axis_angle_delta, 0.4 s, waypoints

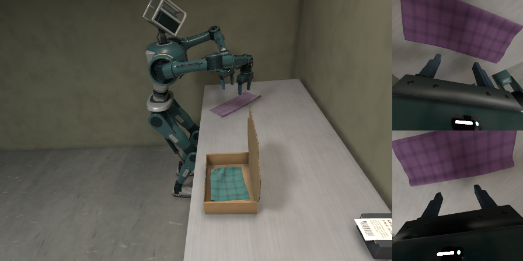R 519 -75 128, -6 6 -100, 71 71 0, 75. L 417 29 126, 7 -5 -100, -70 -71 -1, 75. Base. Camera 388 -1544 828, -12 82 -56, 99 7 -11

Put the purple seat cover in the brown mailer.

right position: -1.6 1.2 -8.8; rotation: 0.72 0.66 0.20 6.0
left position: 1.2 -2.1 -8.8; rotation: -0.65 -0.73 0.19 6.4
base: 0.0 0.0 0.0
